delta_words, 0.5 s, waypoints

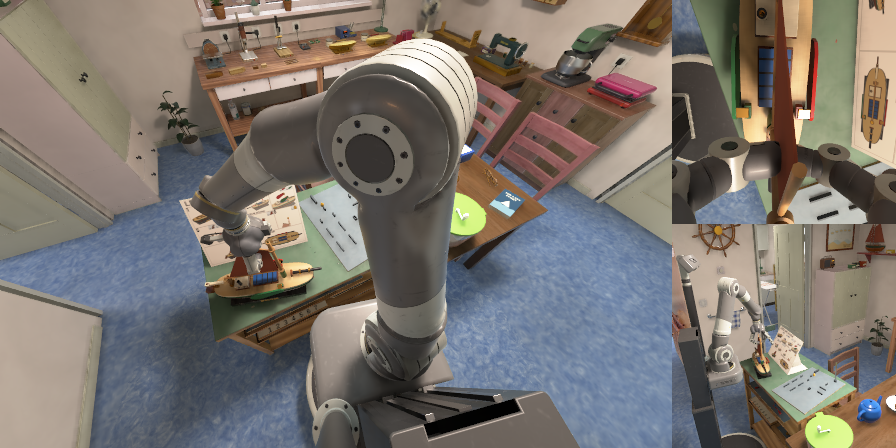R -238 620 320, -1 100 6, -17 -6 98, 0, tips 0 -12 157, 30 95 176, 0 7 159, -30 95 177. Camera 871, 0 82 58, 100 0 0

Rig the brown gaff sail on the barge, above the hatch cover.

R down 7 near 1 tipaway 1t500507496i500500500m500488492r500500500
